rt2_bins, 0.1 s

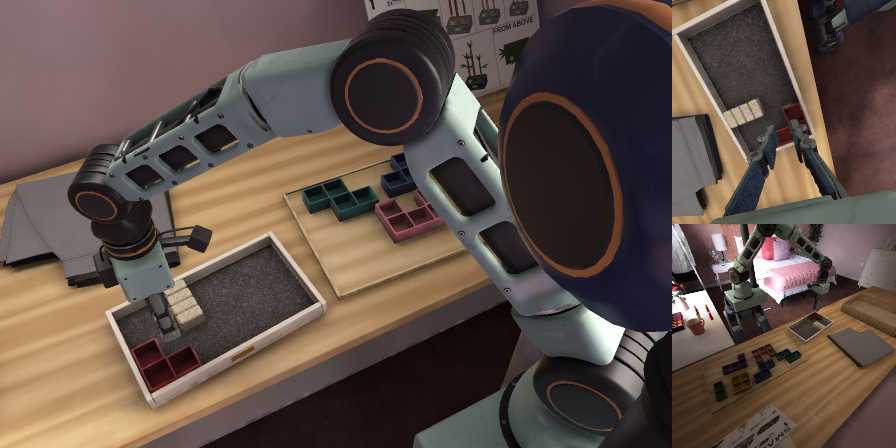R 423 382 120, 0 0 -100, -100 2 0, 24. Camera -118 366 876, 59 -29 -76, -45 -89 -2

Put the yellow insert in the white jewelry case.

0 131 116 128 128 128 128 211
